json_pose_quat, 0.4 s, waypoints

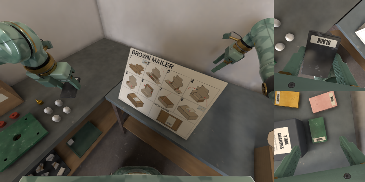R 638 -450 154, 17 28 -94, 86 -51 0, 78. L 429 270 214, 23 0 -97, 0 -100 0, 54. Base. Head 0 52. Camera 156 0 528, 62 0 -78, 0 -100 0
{"right": {"position": [0.638, -0.450, 0.154], "rotation": [0.082, -0.857, -0.488, -0.145], "gripper": 0.078}, "left": {"position": [0.429, 0.270, 0.214], "rotation": [0.001, -0.993, -0.002, -0.117], "gripper": 0.054}, "base": [0.000, 0.000, 0.000], "head": [0.000, 0.901]}

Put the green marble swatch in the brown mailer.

{"right": {"position": [0.639, -0.450, 0.111], "rotation": [0.084, -0.857, -0.488, -0.143]}, "left": {"position": [0.431, 0.270, 0.172], "gripper": 0.044}, "base": [0.000, 0.000, 0.001], "head": [-0.001, 0.901]}
